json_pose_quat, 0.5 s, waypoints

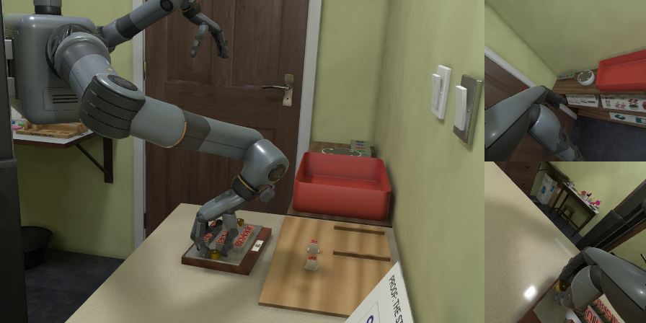R 262 -473 39, 1 0 -100, -85 53 -1, 21, tips 17 27 124, 25 65 125, 6 65 125, -13 40 66. L 588 148 414, 0 0 -100, -100 0 0, 96, tips 17 13 122, 29 -106 123, 6 -107 125, -18 -107 121. Camera -250 -1318 506, 54 80 -26, 83 -55 5
{"right": {"position": [0.262, -0.473, 0.039], "rotation": [0.003, -0.486, 0.874, -0.004], "gripper": 0.021, "thumb": [0.017, 0.027, 0.124], "index": [0.025, 0.065, 0.125], "middle": [0.006, 0.065, 0.125], "ring": [-0.013, 0.040, 0.066]}, "left": {"position": [0.588, 0.148, 0.414], "rotation": [0.001, 0.707, -0.707, 0.000], "gripper": 0.096, "thumb": [0.017, 0.013, 0.122], "index": [0.029, -0.106, 0.123], "middle": [0.006, -0.107, 0.125], "ring": [-0.018, -0.107, 0.121]}}

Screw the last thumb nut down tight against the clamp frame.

{"right": {"position": [0.264, -0.474, 0.038], "rotation": [0.005, -0.103, 0.995, -0.004], "gripper": 0.003, "thumb": [0.018, 0.040, 0.121], "index": [0.024, 0.057, 0.123], "middle": [0.006, 0.058, 0.123], "ring": [-0.013, 0.040, 0.063]}}
